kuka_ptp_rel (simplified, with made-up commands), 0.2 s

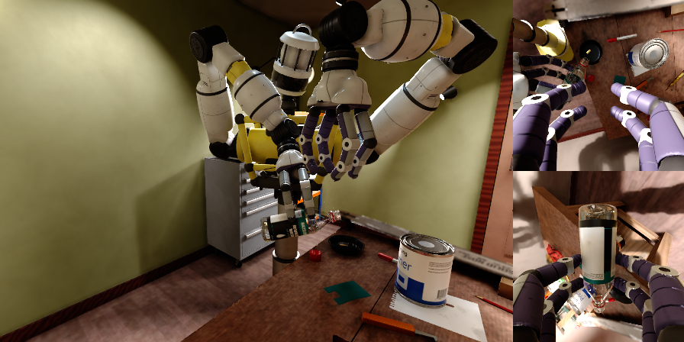R joints 149 -4 -122 128 73 -41 -42, 535 117 98, 61 27 -75, -78 3 -62, 64, tips 30 -45 234, 29 45 234, -29 46 234, -29 -45 234. L joints 141 29 -119 97 -47 86 99, 618 198 278, 0 0 -100, 73 68 0, 53, tips 29 40 235, 29 -39 235, -29 -39 234, -29 40 235. Torso joints 555. Camera 1294 171 396, -95 -25 -19, -26 97 0

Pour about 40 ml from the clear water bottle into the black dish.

R: PTP_REL {A1 0.48, A2 -1.39, A3 0.02, A4 -1.02, A5 3.01, A6 -0.29, A7 -3.02}
R: GRIP(49.6)
L: GRIP(53.3)
